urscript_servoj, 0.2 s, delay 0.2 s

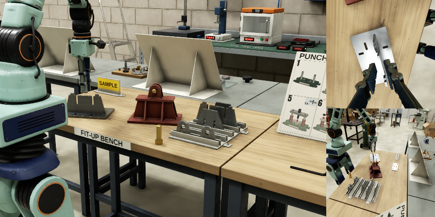R joints -3 20 19 123 -11 38 95, 405 132 116, 1 0 -100, -91 -41 -1, 22. Torso joints 448. Base. Camera -620 -918 470, 79 53 -29, 56 -83 1
servoj([-0.0464, 0.3568, 0.3361, 2.1389, -0.1943, 0.6625, 1.6602])
rq_move(214)
set_torso([0.448])
set_base([0.000, 0.000, 0.0000])

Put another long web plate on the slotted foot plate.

servoj([0.1154, 0.2731, 0.3007, 2.0845, -0.1121, 0.7946, 1.4629])
